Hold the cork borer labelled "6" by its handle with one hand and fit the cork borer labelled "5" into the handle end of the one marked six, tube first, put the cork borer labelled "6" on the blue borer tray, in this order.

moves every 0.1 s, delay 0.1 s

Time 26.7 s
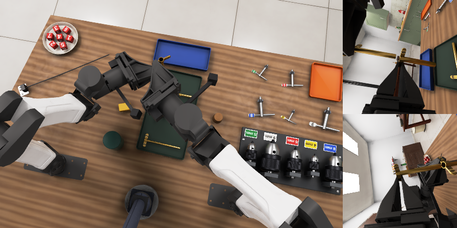C578 R490669325437509577506600493008 L494695329588503547500600492008

R496517503496500498500
R496517503496500498500
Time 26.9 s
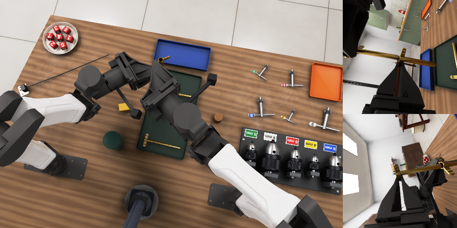C578 R489671326437510577507599492008 L494695329588503547500600492008

hold
R497512502
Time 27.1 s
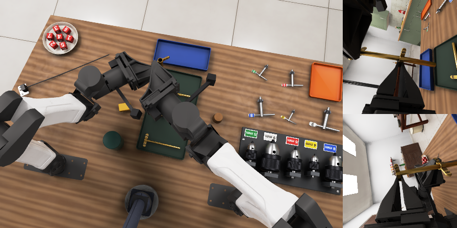C578 R489672326437512577508599491008 L494695329588503547500600492008

hold
hold
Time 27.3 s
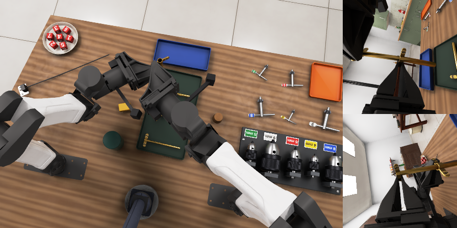C578 R489673326437513577508599490008 L494695329588503547500600492008

R499509498501500500500
R499511496503500500500
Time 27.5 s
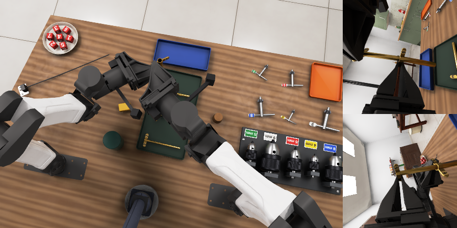C578 R489673326437513577508599490008 L494695329588503547500600492008

R500518494505500501500
R501523494505500501500
